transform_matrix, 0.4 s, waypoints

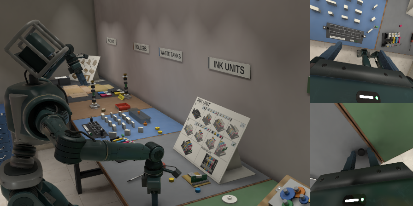R 364 -502 16, 0 1 -100, -43 -90 -1, 34. L 316 387 319, 33 -16 -93, -2 -99 16, 110. Base. Camera -49 -1510 703, 38 89 -27, 92 -40 -4
right matrix: 0.903 -0.430 -0.002 0.364 -0.430 -0.903 0.010 -0.502 -0.006 -0.008 -1.000 0.016; gripper: 0.034
left matrix: 0.945 -0.025 0.325 0.316 0.028 -0.987 -0.158 0.387 0.325 0.158 -0.932 0.319; gripper: 0.110
base: 0.000 0.000 0.000

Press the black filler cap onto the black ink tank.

right matrix: 0.903 -0.430 0.006 0.364 -0.430 -0.903 0.007 -0.502 0.003 -0.009 -1.000 0.016; gripper: 0.009
